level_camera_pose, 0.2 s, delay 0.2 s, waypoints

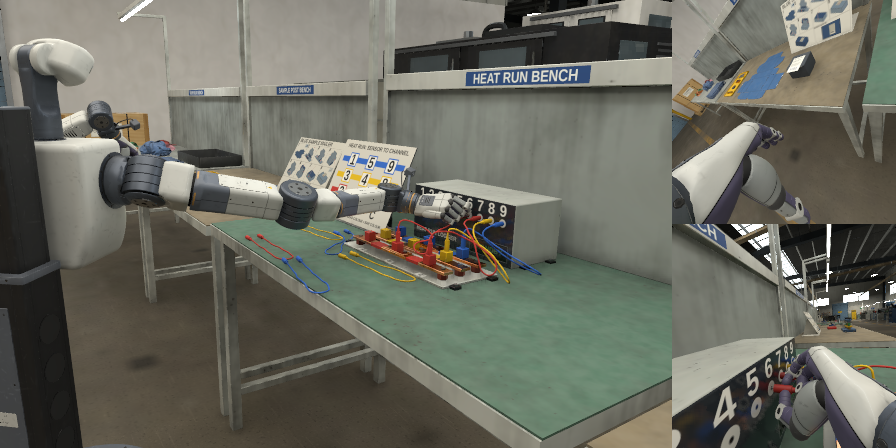R 358 323 1415, 83 55 12, 42 -46 -78, 0, tips 15 37 106, 18 58 109, 7 45 63, -10 43 56, -21 41 51. L -681 249 1721, 0 100 0, -16 0 -99, 96, tips 15 12 123, 21 -106 124, 4 -106 125, -13 -107 122, -28 -104 102. Base. Camera 1252, 0 23 97, 100 0 0
R590581604583555512542454422000t500500500i500500500m500500500r500500500l500500500 L330562680500600500484500401096t500500500i500500500m500500500r500500500l500500500 B500500500

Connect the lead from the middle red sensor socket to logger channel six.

R591581606582554520544463418000t506523484i506476481m500500501l500501500 L330562681500600500484500401096
